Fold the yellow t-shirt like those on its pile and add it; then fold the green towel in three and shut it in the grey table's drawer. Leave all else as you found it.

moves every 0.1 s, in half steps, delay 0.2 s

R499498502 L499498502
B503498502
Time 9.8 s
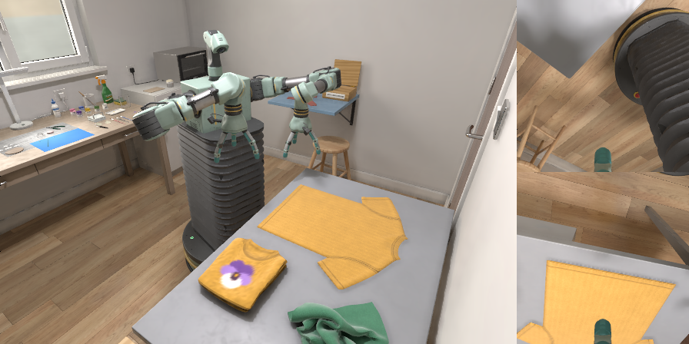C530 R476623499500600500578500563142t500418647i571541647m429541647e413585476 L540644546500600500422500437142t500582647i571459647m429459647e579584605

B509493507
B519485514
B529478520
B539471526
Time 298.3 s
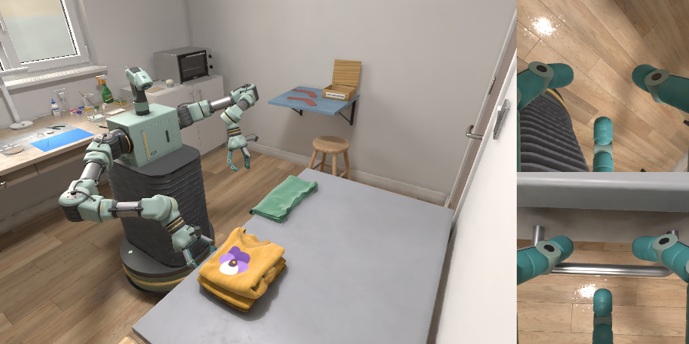C530 R451693429556574464422533446055t500464647i531518646m469518646e347646454 L478674564522590463560458432054t500535646i531482647m469483647e483613653

Rt500505500i497498500m504498500 L533482494499532478500
R497498501t500506501i496497501m505498501 L535484495499532478500e495494513
Rt500502501i500500501m500500501 L535484495498532480500
Rt500506498i491495497m509495497 L535484495498532480500
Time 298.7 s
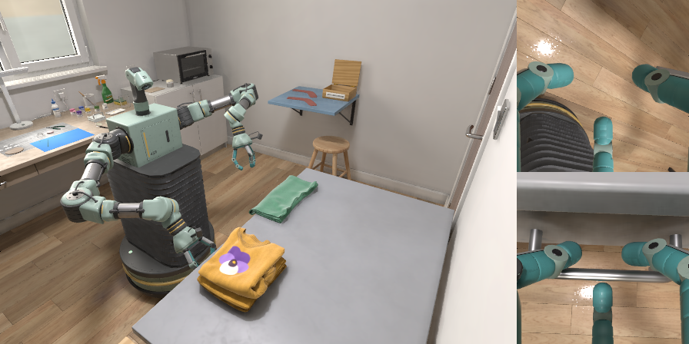C530 R452694429557574464422533446037t500472645i522513644m478513644e348646454 L484672563525588459544452424054t500535646i531482647m469483647e483613656

Rt500502501i499500501m501499501 L535482495498532480500
Rt500503501i499499502m501499502 L535484495500532478500
Rt500502501i500500502m500500502 L535484495500530478500
Rt500505500i497498500m503498500 L535484495499532478500
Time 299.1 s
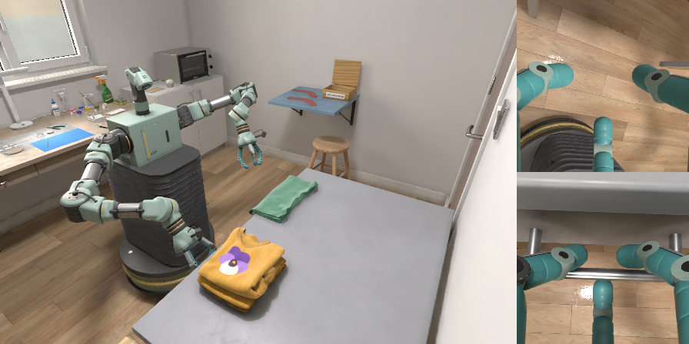C530 R452694429557574464422533446026t500478645i518510645m482510645e348646454 L491669561528584453519447417054t500535646i531482647m469483647e482612659

Rt500505500i495498500m505497500 L535482495498532480500
Rt500505500i496498500 L535484495498532480500
Rt500505500i496498500m504498500 L535484495498530480500
Rt500505500i496497500m505497500 L533484494498530480500
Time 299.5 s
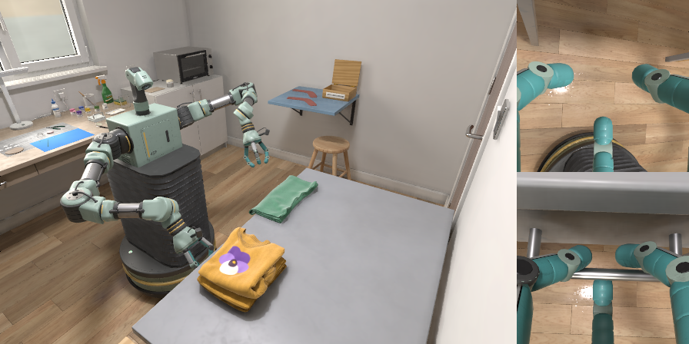C530 R452694429557574464422533446022t500482647i517510646m483509647e348646454 L497667560528580447496446416054t500535646i531482647m469483647e481613662

Rt500505500i496497500m505497500 L523488497499520487500
R497498503t500506500i496497500m501500500
Rt500507499i495498500m500500499
Rt500508499i495498500
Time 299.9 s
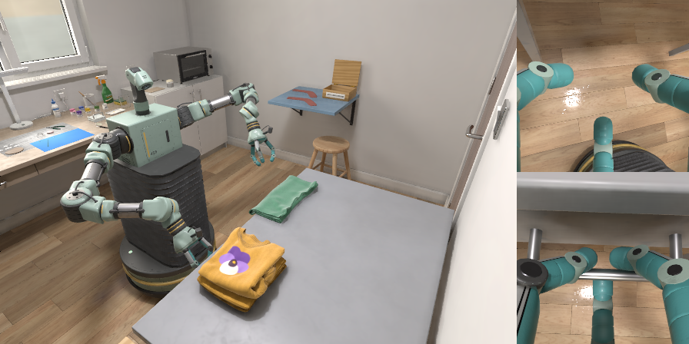C530 R452694429557574464422533446014t500486647i513507647m487508647e348646454 L502665559528577442477447419054t500535646i531482647m469483647e481614664

Rt500508498i494497499
Ri494497499
Rt500510495i490495494m511493495
Rt500518489i480489485m522487486 L498496499501502498500
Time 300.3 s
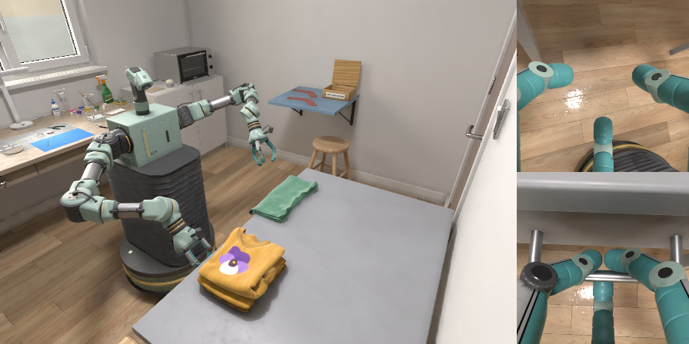C530 R452694429557574464423533446007t500491648i509504647m486508647e348646454 L503664559528576442475447419054t500535646i531482647m469483647e481614664

R495498502t500526482i471484474m531482476 L502496496500504496500
R491496505m530483476 L508498492499506493500
R488490508 L512498488498508490500
R485488511i474482476 L513498486498508488500
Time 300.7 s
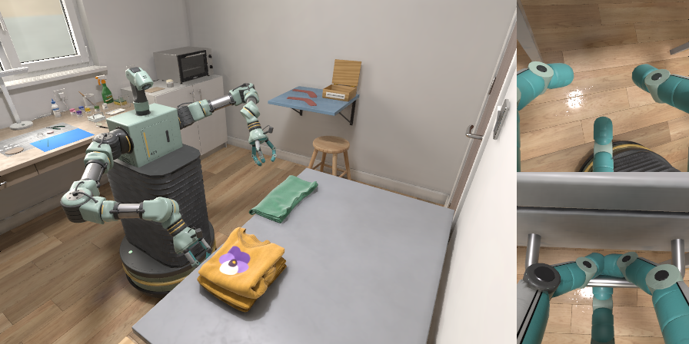C530 R452695429556575464422533447000t500496646i504505645m491505645e348646454 L503664559528576442474447419054t500535646i531482647m469483647e481614663

R479488515 L513498486498510488500
R474488520 L513498486498510488500
R466488525 L514500487498510488500
R459488531 L514498487498508488500
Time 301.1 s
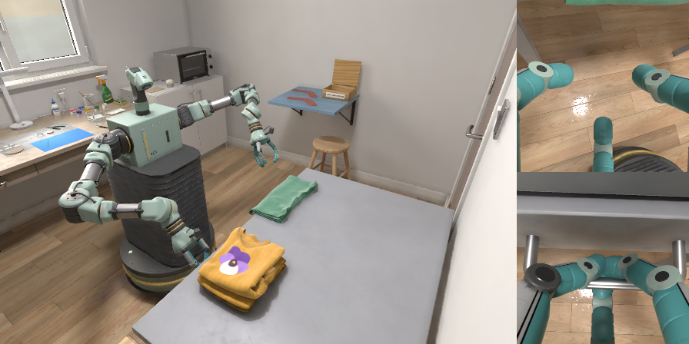C530 R450695430556574464422533446000t500496645i503505645m492504645e346646454 L506664556529574440467449421054t500535646i531482647m469483647e481615662

R450488536 L514498487496508488500
R444488541 L514498488496508488500
R438488545 L514498488498510488500
R433488550 L514498488498510488500
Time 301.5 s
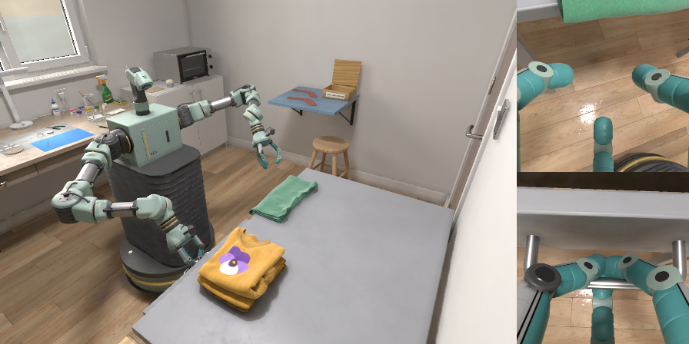C530 R444695435556574464422533447000t500496645i503505645m492504645e340646453 L509665553531572437459450423054t500535646i531482647m469483647e482616660

R431488551 L514500487498510488500
R428488552 L514500487498510488500e504500484
R431488551e446486504 L514498487498508488500
R431488551 L514498487498508488500
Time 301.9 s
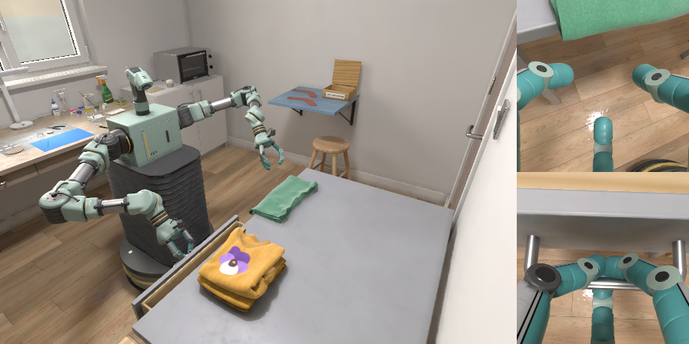C530 R435695441557574464422533446000t500496645i503506645m492505645e330646453 L511665551532569435452452426054t500535646i531482647m469483647e483617659

R436488549 L514498488496508488500
R439490546 L514500488498510488500
R445490542 L514498488498510488500
R452490536 L514498487498510490500
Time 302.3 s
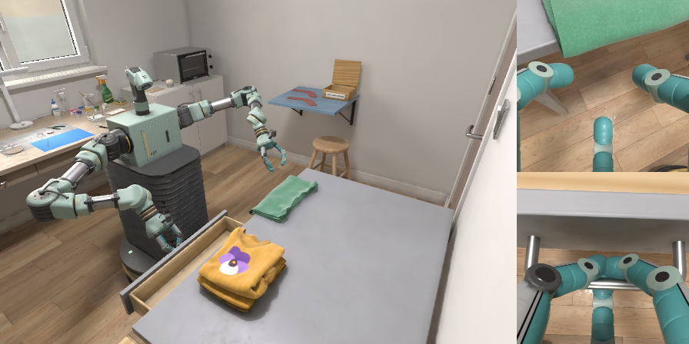C530 R422695450557574464423533446000t500497645i503506645m492505645e320644454 L514665548533566433444456430054t500535646i531482647m469483647e483616657

R461490531 L514500487498508490500
R468490525 L515500489496508490500
R479490519 L510500491498506490500
L505498498
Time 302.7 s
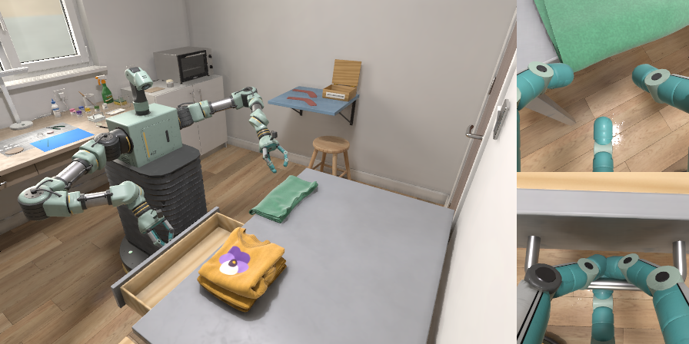C530 R413695456557574464423533446000t500497645i503506645m492505645e313644455 L517665545533563430438459433054t500535646i531482647m469483647e484617655

hold
R498490506
hold
hold
hold
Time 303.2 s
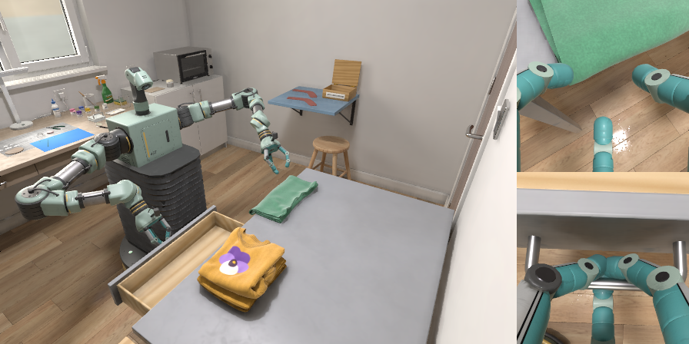C530 R411695457557574464423533446000t500497645i503506645m492505645e311643456 L518665543534562429434461435054t500535646i531482647m469483647e484618654

hold
L500496506
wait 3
R491490511503498503500
R482488516504496506500
R476488520505494509500
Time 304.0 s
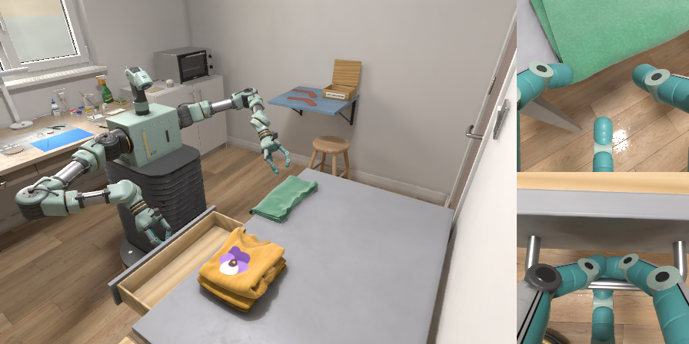C530 R411695457557574464423533446000t500497645i503506645m492505645e311643456 L518665544534562429434461435054t500535646i531482647m469483647e484618655

R476488520505492509500
R476488520504492510500
R476488520504492510500
R476488520504494510500
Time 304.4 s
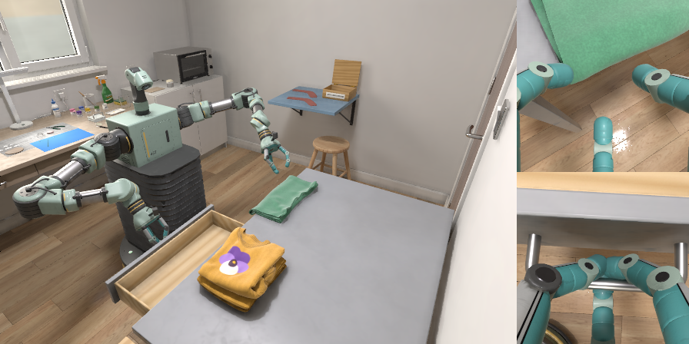C530 R408695460555577467423532445000t500497645i503506645m492505645e309642456 L518665544534562429434461435054t500535646i531482647m469483647e484618655

R479488519505494509500
R485488515
R491488511
hold
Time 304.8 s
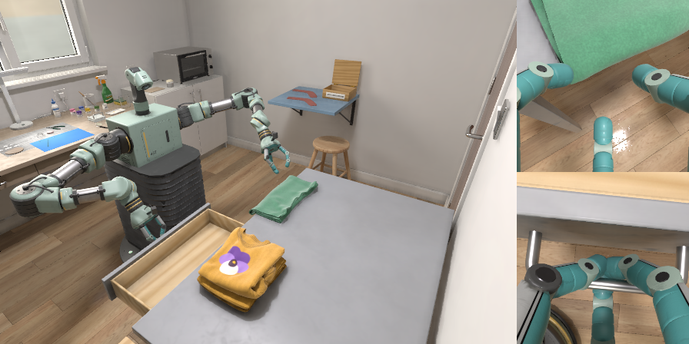C530 R404695462552581472423529443000t500497645i503506645m491505645e307641457 L518665544534562429434461435054t500535646i531482647m469483647e484618655

hold
hold
R491488511502498505500
R483488515503494508500
R476488520505492509500
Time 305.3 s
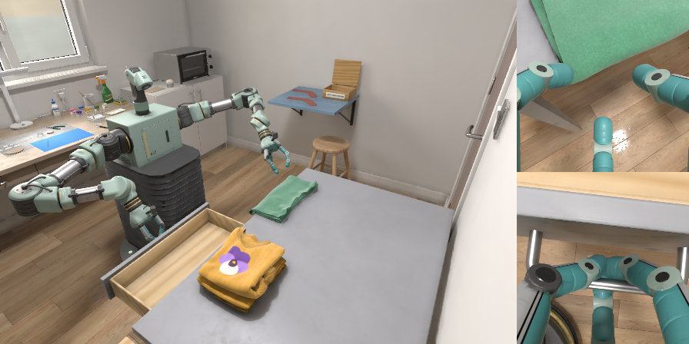C530 R403695463551582473423529442000t500497645i503506645m492505645e306641457 L518665544534562429434461435054t500535646i531482647m469483647e484618655

R476488520505492509500
R476488520505494509500
R476488520504494510500
R476488520504494510500
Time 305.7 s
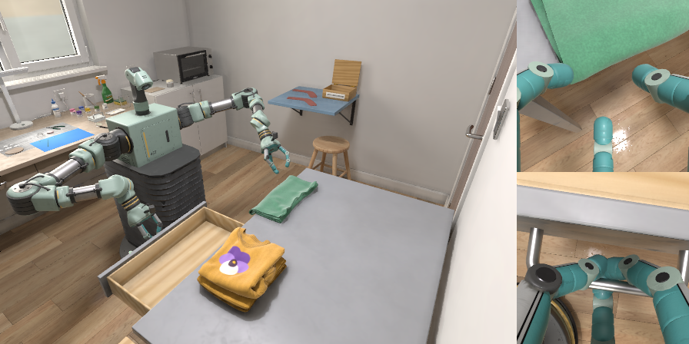C530 R400696465548584477424527440000t500497645i502507645m491505645e305640458 L518665544534562429434461435054t500535646i531482647m469483647e484618655

R478488521504492510500
R485488515
R491486511
hold
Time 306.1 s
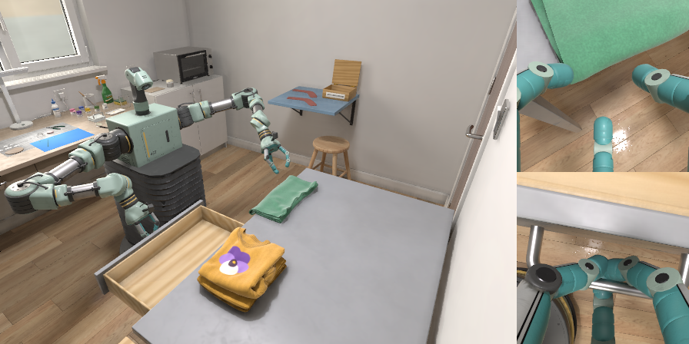C530 R396696468544588480425524438000t500497645i501507645m492505645e303639458 L518665544534562429434461435054t500535646i531482647m469483647e484618655

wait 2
R498488504502502501500i476481477
R498490504t500514490i482485484m521487484
R498490504501504503500t500497498i499496496m505496496
R498492504499504502500t500491501i507500501m499500500
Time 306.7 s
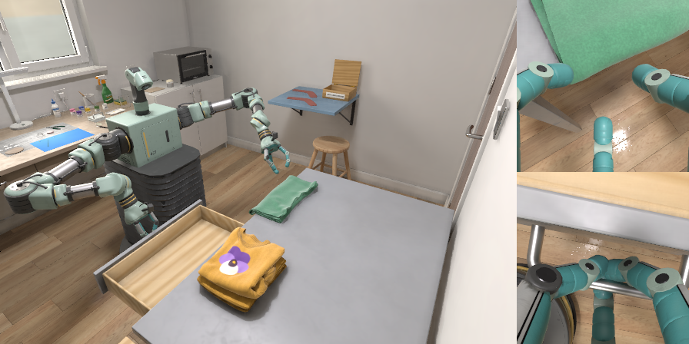C530 R395696469544588481426524438000t500498645i501507645m492506645e303639458 L518665544534562429434461435054t500535646i531482647m469483647e484618655

R498492504499504502500t500484502i515505502m490505501
R498496504500504500500t500492502i509502502m496502500
R498498504502504501500t500488501i513504502m490505500
R499502502502504501500t500488500i512505500m487507499
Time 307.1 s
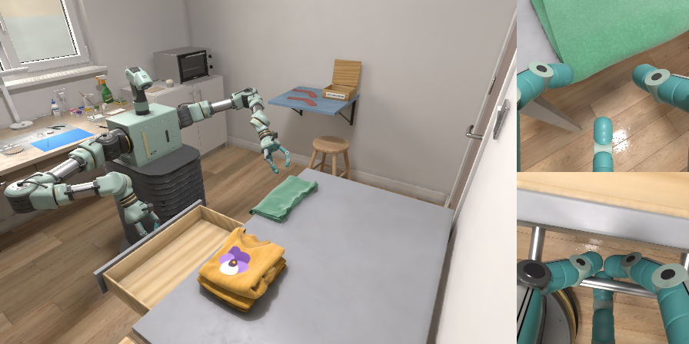C530 R395695469543588480424524439010t500488646i508508645m487508647e303639458 L518665544534561429434461435054t500535646i531482647m469483647e484618655

Ri510505500m491505500
R497498501499502502500m497502500
R497490501i505502501
R500480500i505501501
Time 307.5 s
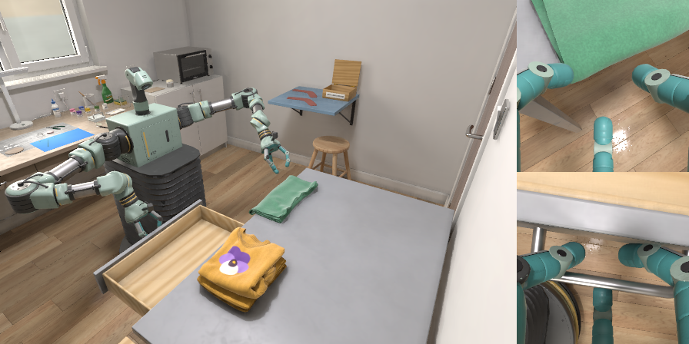C530 R395695469543588480423524441037t500474646i520513646m475514646e304639458 L518665544534561429434461435054t500535646i531482647m469483647e484618655

R500464500
R502450501500498500500i505500501
R502436501
R502430501
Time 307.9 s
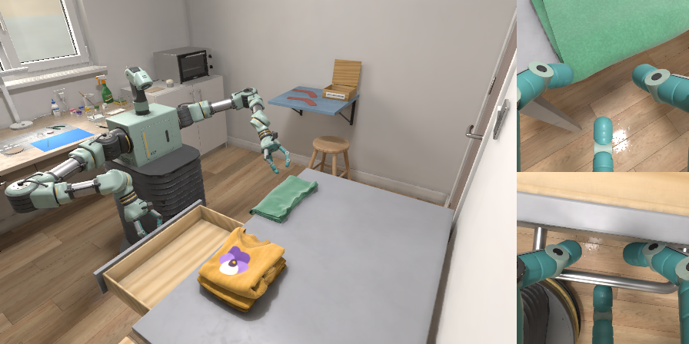C530 R395693469542588479422523442039t500472646i522515646m475514647e304639458 L518665544534561429434461435054t500535646i531482647m469483647e484618654

R503430499500498500500i505499501
R503436499
R500456500500498500500i501500500
R499476502i498500499
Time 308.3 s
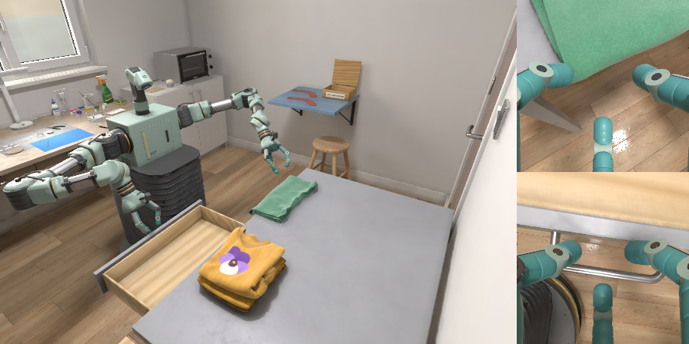C530 R395682469542588480423523441041t500472646i525514647m475514647e304636458 L518665544534561429434461435054t500535646i531482647m469483647e484618654

hold
Ri498500500
hold
R502494501t500498500i501501500m499501500
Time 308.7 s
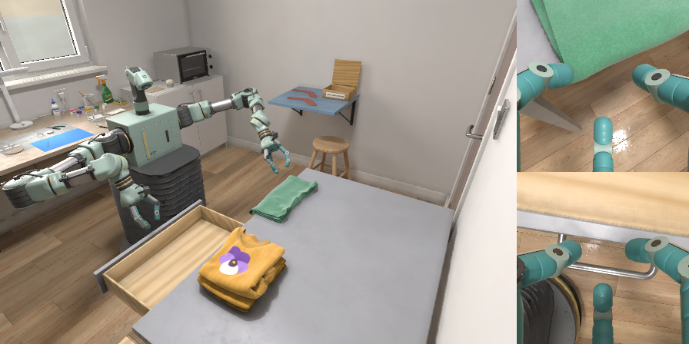C530 R396677469542588480423523440041t500472646i525514647m475514647e305634457 L518665544534561429434461435054t500535646i531482647m469483647e484618655

R512480503498496495500
R526462506496492490500t500497500i502502500m497502500e515486495 Le501500498
R549446512495488487500i502501500m498501500
R571442517495488487500t500497500i503502500m497502500
R593444522495488487500m498501500
